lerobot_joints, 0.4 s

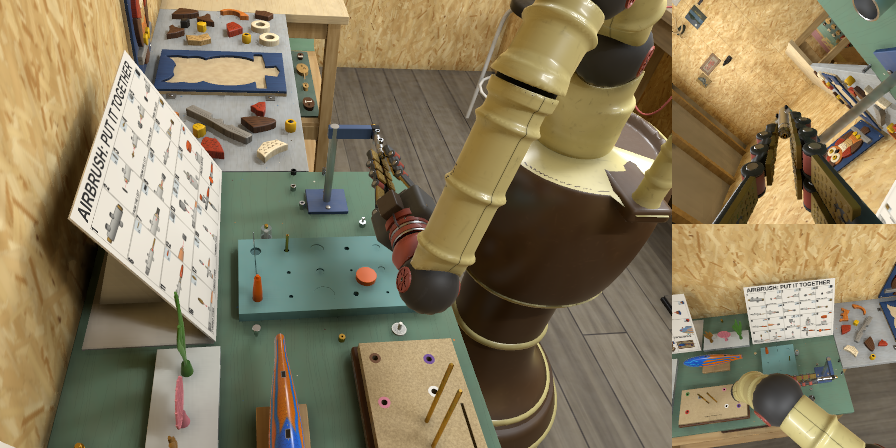R joints -46 32 45 80 -50 105 115, 431 121 170, 6 -100 0, 67 4 -74, 12. Torso joints 255. Base. Camera 634 854 713, -13 -72 -68, -99 9 10
{"j1.pos": -45.8, "j2.pos": 31.9, "j3.pos": 45.2, "j4.pos": 79.6, "j5.pos": -50.1, "j6.pos": 105.4, "j7.pos": 114.6, "grip.pos": 9, "t1.pos": 255.0, "forward.pos": 0.0, "left.pos": 0.0, "turn_left.pos": 0.0}

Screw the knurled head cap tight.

{"j1.pos": -46.0, "j2.pos": 31.7, "j3.pos": 45.2, "j4.pos": 79.8, "j5.pos": -50.2, "j6.pos": 105.1, "j7.pos": 114.7, "grip.pos": 17, "t1.pos": 255.0, "forward.pos": 0.0, "left.pos": -0.1, "turn_left.pos": 0.0}
